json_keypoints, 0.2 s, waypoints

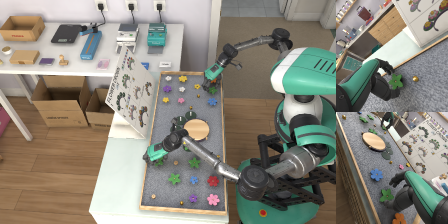R 435 -267 49, 0 1 -100, 82 57 1, 46, tips 15 16 125, 24 77 126, 6 77 125, -10 40 66, -21 39 60. L 682 193 36, -1 1 -100, -100 -9 1, 49, tips 15 -15 124, 24 -79 125, 6 -79 125, -10 -40 66, -21 -39 60. Base. Camera 515 883 1190, 10 -64 -76, -99 -9 -5
{"right": {"points": [434.2, -268.3, 169.0, 407.7, -286.0, 48.7, 461.8, -248.8, 49.2], "thumb": [14.9, 16.4, 124.7], "index": [23.5, 76.8, 125.6], "middle": [6.4, 77.5, 125.1], "ring": [-10.0, 40.2, 66.0], "little": [-20.9, 39.4, 59.6]}, "left": {"points": [683.5, 192.4, 155.9, 648.0, 190.1, 36.2, 716.7, 196.2, 35.6], "thumb": [14.7, -14.8, 124.4], "index": [23.5, -78.7, 125.4], "middle": [6.4, -78.9, 125.1], "ring": [-9.8, -40.4, 66.2], "little": [-21.1, -38.8, 59.8]}, "base": [0.0, 0.0, 0.000]}

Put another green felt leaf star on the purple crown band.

{"right": {"points": [435.0, -266.4, 169.1, 407.8, -285.5, 49.2, 462.3, -248.3, 49.1], "thumb": [15.5, 16.1, 124.4], "index": [23.5, 77.0, 125.6], "middle": [6.4, 77.7, 125.1], "ring": [-9.1, 40.2, 66.1], "little": [-21.3, 39.5, 59.5]}, "left": {"points": [682.3, 193.4, 147.9, 647.7, 190.4, 27.9, 717.0, 195.8, 27.9], "thumb": [14.9, -15.1, 124.4], "index": [23.7, -79.1, 125.4], "middle": [6.4, -79.0, 125.1], "ring": [-9.8, -40.5, 65.8], "little": [-20.8, -38.7, 59.8]}, "base": [0.0, 0.2, -0.001]}
